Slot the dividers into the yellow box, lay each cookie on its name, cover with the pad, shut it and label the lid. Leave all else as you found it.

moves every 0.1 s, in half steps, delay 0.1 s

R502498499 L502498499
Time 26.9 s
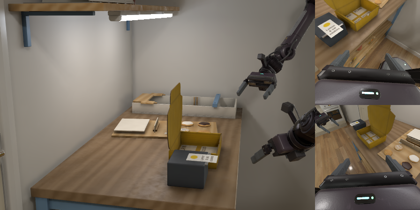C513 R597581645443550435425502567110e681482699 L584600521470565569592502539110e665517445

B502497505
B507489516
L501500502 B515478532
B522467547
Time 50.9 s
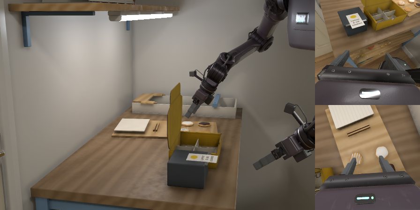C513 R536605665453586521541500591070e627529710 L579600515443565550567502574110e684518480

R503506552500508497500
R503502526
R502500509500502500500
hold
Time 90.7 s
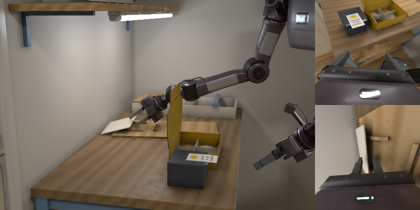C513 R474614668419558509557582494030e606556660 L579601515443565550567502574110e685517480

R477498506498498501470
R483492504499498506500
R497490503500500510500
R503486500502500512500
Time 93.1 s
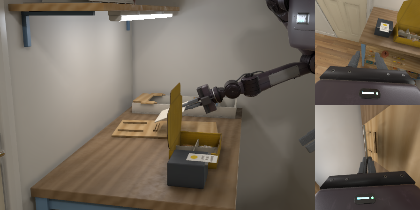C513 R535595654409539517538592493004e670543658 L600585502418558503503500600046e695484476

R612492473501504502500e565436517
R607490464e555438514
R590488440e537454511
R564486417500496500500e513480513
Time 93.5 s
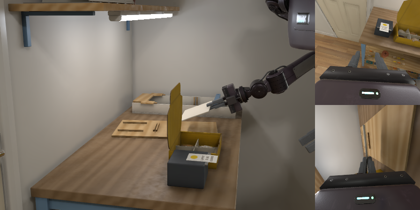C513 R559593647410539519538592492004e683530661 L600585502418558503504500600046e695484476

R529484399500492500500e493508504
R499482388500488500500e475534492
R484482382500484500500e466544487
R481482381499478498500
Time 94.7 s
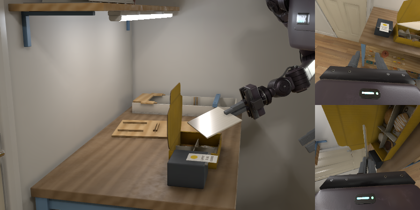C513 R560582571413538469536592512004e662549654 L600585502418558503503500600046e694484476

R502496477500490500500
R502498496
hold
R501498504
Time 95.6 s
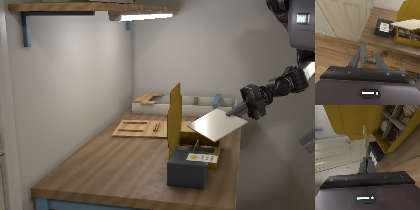C513 R560581566415539464536592515004e661550654 L600585502418558503504500600046e695484476

hold
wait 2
Re488504504
Re479508509
hold
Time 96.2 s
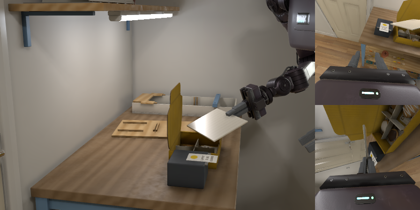C513 R560581566415538464536592515004e659550655 L600585502418558503504500600046e695484476

hold
hold
hold
B499503494
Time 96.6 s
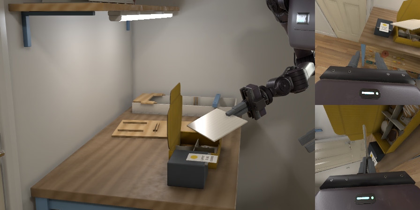C513 R560581566415539464536592515004e658551656 L600585502418558503504500600046e695484476

B498510483
B496518469
B495525457
B494531446
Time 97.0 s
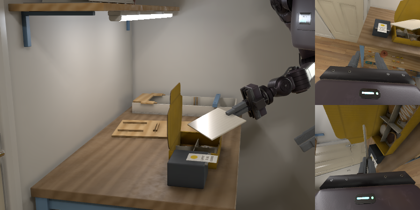C513 R561581570412539471537592511004e667551650 L595585503419558510512500599046e687484467

B493536438
B493540431
L500498503 B493542427
R500500503 B493542426
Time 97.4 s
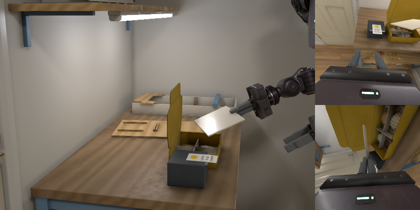C513 R565581576408538490538592504004e685551633 L585585503423558527532500595046e668484450

B493542427
B493540431
B493536436
B494531444
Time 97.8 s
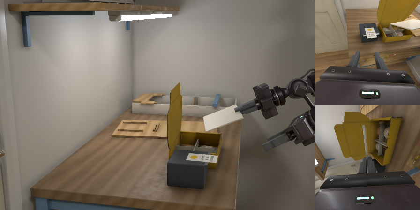C513 R571581582408539510538592496004e700551612 L574585506430558543552500586046e644484437

B495526455
B496520466
B498512479
B499505491
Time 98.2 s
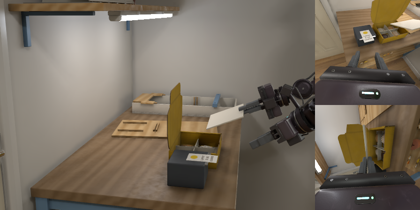C513 R574581584410539520538592491004e706551600 L569585509435558550561499579046e630485432

hold
hold
hold
hold
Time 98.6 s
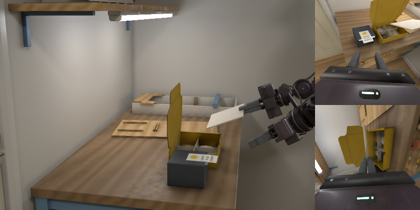C513 R574581585410538520537592491004e706551600 L569584510435558550561500579046e630484432

hold
hold
hold
hold
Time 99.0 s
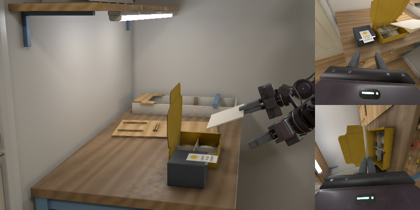C513 R574581585410539520537592491004e706551600 L568585509435558550561500579046e630484432

R477510501
R448524496
R422532493e421528495 L500500500
R417536493501500502500e408528508
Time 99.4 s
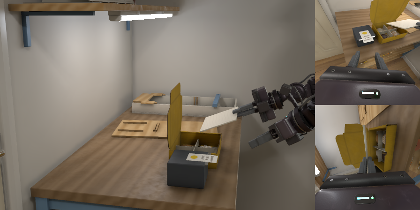C513 R563586584410538520537592491004e695554598 L569585509435558550561500579046e630484432

R433530497e420520513
R458518498e443512515
R483508501e469508510
R498500501
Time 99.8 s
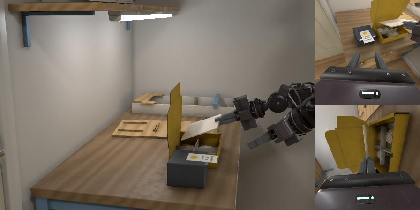C513 R552591583410538521537593492004e683558601 L568585509435558550561500579046e630484432

hold
hold
R488518504
R475534510500498503500 L501498502
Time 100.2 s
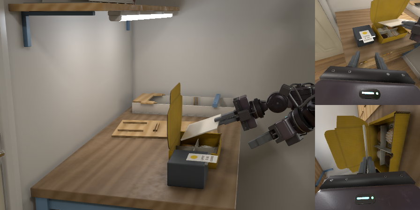C513 R551593583410538521537593492004e681558601 L569585509435558550561500579046e630484432

R476538509
R485538507
R493534504
R497526503500498500520
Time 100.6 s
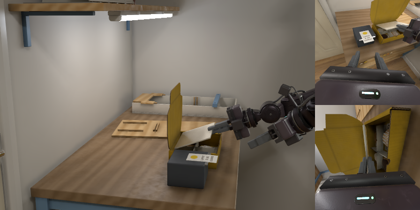C513 R547601584409537520536593492004e676558602 L568585509435558550561500579046e630484432

R501514502
hold
hold
hold
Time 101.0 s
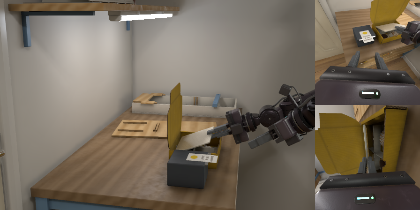C513 R546603584409537519536593492020e676558602 L569585509435558550561500579046e630484432

hold
hold
R501504502497500490500
R500510503495500478500e484500503
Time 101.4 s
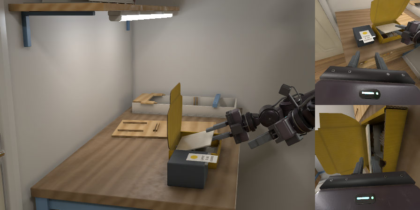C513 R546604585410540519539592492024e676558602 L569585509435558550561500579046e630484432

R497510503494500474500e474500509
R498512504494500471500e474500503
R501512502494500471500e478498495
R507510499493500472500e474500500
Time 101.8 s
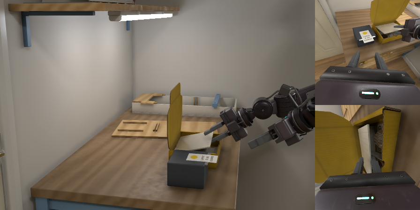C513 R546607585421559517557581488024e671558603 L568585509435558550561500579046e630484432

R512508498493500472500e474500509
R516506500494500471500e474498503
R517504499494500474500e478498495
R516502497495500478500e480498501
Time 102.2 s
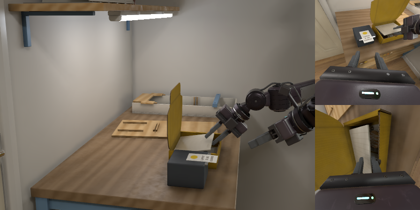C513 R548608584435575514573567484024e667558604 L569585509435558550561500579046e630484432

R512500498497500487500e483498504
Re491500502
hold
hold
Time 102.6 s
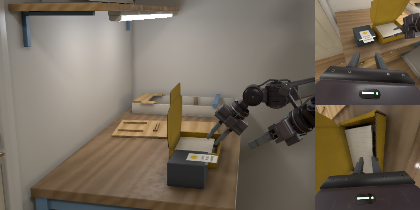C513 R549609584439579513577562484024e665558604 L569585509435558550561500579046e630484432

R516478500500498500500 L483494517496508498500
R524460501502494499522 L459490536491518495500
R516460510508482501500 L442484550487524493500
R502468522514470504500 L430482557484528493500
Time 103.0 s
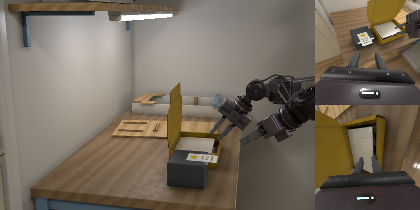C513 R552602584439578511578562490024e668559608 L560583516443563554570502572046e631488432

R492474532519458505500 L425482556482532491500
R485474538522448505500 L425482556483532488500
R482474538523444507500 L427482557483532488500
R482474538522444508500e513498523 L430482557481532490500
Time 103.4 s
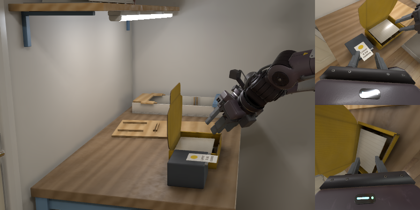C513 R549597592434575500572564529046e672559619 L543579528461573557585504553046e625514440

R483474540523442507500e504498512 L431482558481532490500
R484474541523440507500 L426480561481534490500
R484474541525438508500 L423478560482534491500
R484472541526436507500 L424476559482532491500
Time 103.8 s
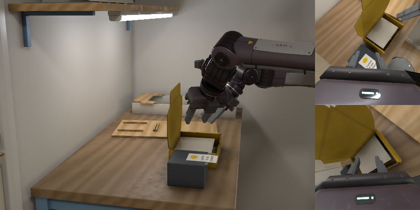C513 R545591601433573484546557568046e671559622 L526576541481582554596503529046e600521462

R486472543526434507500 L436480552485528491500
R489474543526436507500e427486531 L455482537488520494500e426442586
R490474542526436507500e420478542 L474488519492512496500e455450555
R490472539526436507500e413466555 L490492503
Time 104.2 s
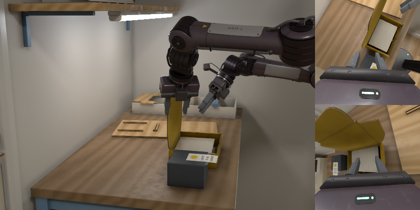C513 R541586611441575468504542591046e657556630 L514573550494587548599500513046e584511481

R488472539526436507500e411454562
R485472538528436506500e413442568 L503498497
R482472538528434506500e416424581
R482472541526436507500e422410584
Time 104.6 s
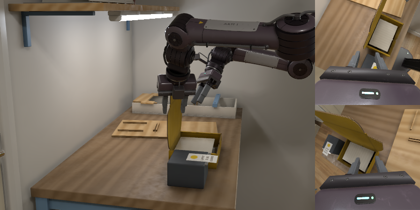C513 R537580619456580459457521588046e640544645 L514572550494587548599500512046e583510481

R483472542526438507500e428402569
R485472538525442505500e430400550
R487474531522450505500e438408532
R491480523517462505500e453428515
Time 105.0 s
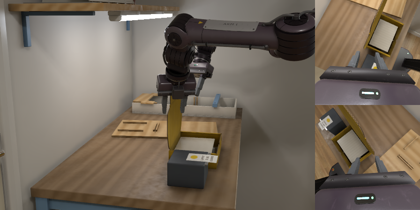C513 R533574627471586458422504563046e626524658 L514573550494587548599500513046e583510481

R496486514510476502500e468452502
R499494506504490502500
R503498500
hold
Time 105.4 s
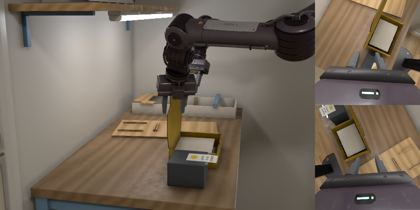C513 R532573630474587459416500554046e623518659 L514573550494587548599500513046e583510481

hold
hold
hold
R503498495 L505498496
R503498495
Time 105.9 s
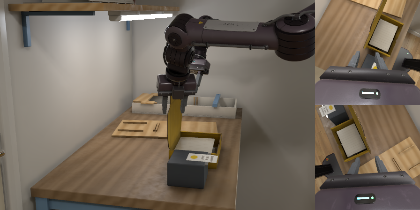C513 R532573629474587459416500554046e623519659 L514573550494587548599500513046e584510481

hold
hold
R502502496 L504502502
R494522487e487490490 L500522513e491496518
R488542476e480486485 L499544524e488500530
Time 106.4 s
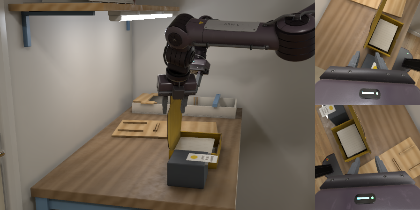C513 R531574628474587459416500554046e623518658 L514573550494587548599500513046e583510482

R484552474e476486481 L496554529
R484552474e474488475 L497554531
R489544480501500502500e474494475 L500546526
R495532484e481502474 L502534519
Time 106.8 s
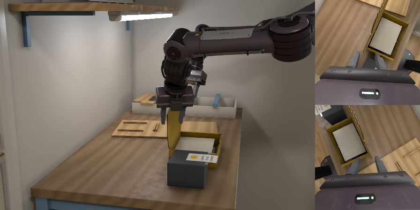C513 R527586623474588459416501554046e619517655 L513585557494587548599500512046e582513489

R501518489 L503518510
R503504495500500500500
hold
R504496499500500500460 L504496499500498500460
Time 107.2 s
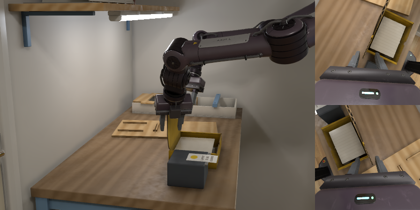C513 R526589621474588459416500554046e618517653 L512589558494587548599500513046e582513491

R504498499500500500460 L504498499500498500460
R504498499500500500460 L504498499500500500460
L504498499500500500460
R504498499500500500469 L506498501500500500472
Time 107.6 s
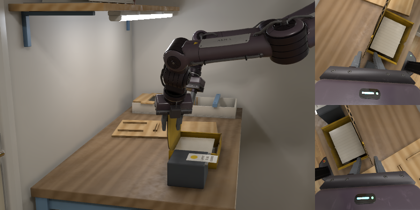C513 R526589621474588459416500554023e618517653 L512589558494587548599500513021e582513491

hold
L504498499
hold
hold
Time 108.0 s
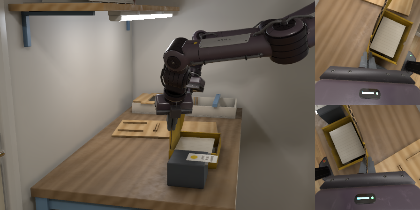C513 R526589621474588459416500554002e618517653 L513589559494587548599500513003e582513491

hold
hold
R507498496500516500500 L507498499498484501500
R511500494500532500500 L511500501498466501500
R514500491501542502500 L515500503500458500500
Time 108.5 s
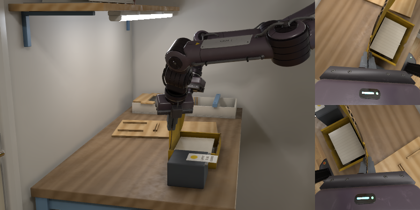C513 R527589621470588462422500563002e622521655 L513589559488588547597500525002e584516487

R512500490500546500500 L515500503500454500500
R510502490500548500500 L514502504500452500500
R508502488500548500500 L512502506500452500500
R508502488500548500500 L511502507500452500500
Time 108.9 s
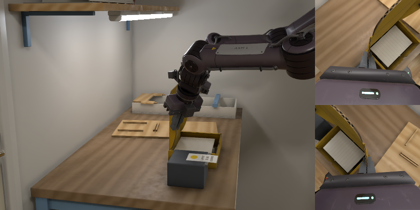C513 R529589619458587476449499586002e631528658 L516589560472587540582501557002e590522480

R507502487500546500500 L512502508501452502500
R507502487500546503500 L512502508501454502500
R509502485500546503500 L512502508503454503500
R510504484499546508500 L515504509504454507500
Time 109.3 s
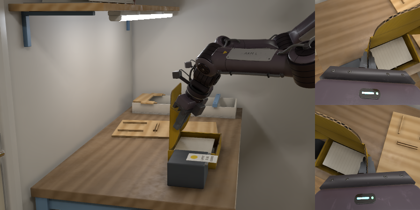C513 R530589616450586492483499599002e635533657 L518589561457586528557501582002e593527480

R513506484500544513500 L516506507506456511500
R516508485500542518500 L521508506508460516500
R516510485501536523500 L521510506511464522500
R520514486501526530500 L524514504511474530500
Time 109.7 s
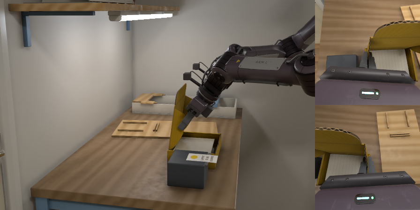C513 R533591613438578511515499599002e640536657 L522591563439578517528501596002e598531478

R523518487502516534500 L527518501512484534500e494478477
R524522488506506536500 L526520500509492536500e481472490
R524524491506502536500 L524522498508498538500
R523526494508500538500 L523524497508502538500
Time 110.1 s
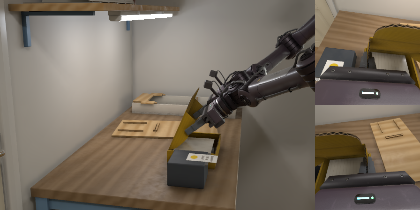C513 R538594612420557519524501597002e638530663 L527595562419557517519498598002e595527475

R522530495509498539500 L520528496507502541500
R520532496510498541500 L517530496507500543500
R517534496511500542500 L516530497507500543500
R516532497510500541500 L513528497507500543500
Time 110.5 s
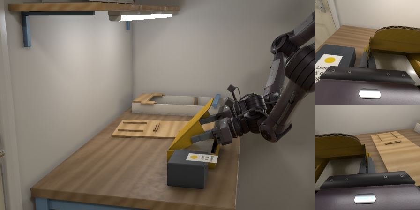C513 R542601611406526522523501597002e633536650 L531601561406527520520498598002e595533489

R513526497508500532500 L512522498506500536500e552564564
R510518497506500523500 L510514500503500526500e551552544
R507510496502500512500
L504498499500498503500
